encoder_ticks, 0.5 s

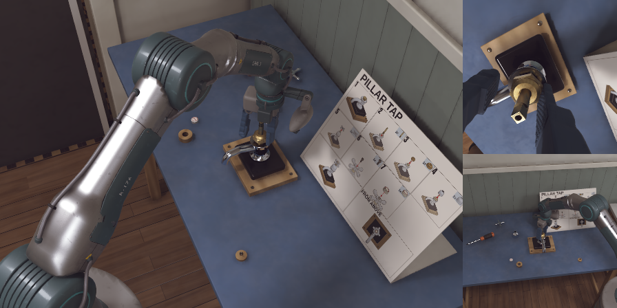R joints -10 55 73 0 51 165, 697 122 939, 0 0 -100, 44 -90 0, 52. Torso joints 270. Base. Camera -27 -489 2000, 45 46 -77, 71 -70 -1
1929,2679,2884,2045,2626,3922,52,270,0,0,2048

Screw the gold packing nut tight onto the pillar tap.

1933,2692,2855,2045,2643,3756,52,270,0,0,2048
